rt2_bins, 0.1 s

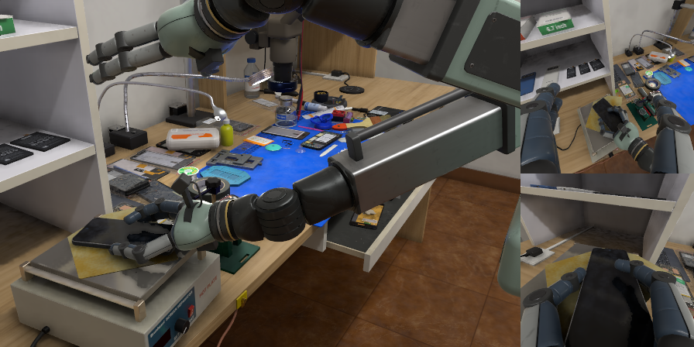R 652 408 130, 91 31 -26, 35 -93 13, 55, tips 0 -39 145, 12 18 144, -12 48 146. L 566 408 397, 84 -23 -50, -35 -92 -16, 126, tips 0 75 145, 12 -74 147, -12 -74 147. Camera 129 860 536, 48 -77 -42, -85 -53 0

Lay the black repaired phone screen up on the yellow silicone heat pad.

0 128 128 128 129 128 129 174 128 128 128 128 128 128 128 128 128 128 128 128 128 128 128 0 128 128 128 128 128 128 128 128 128
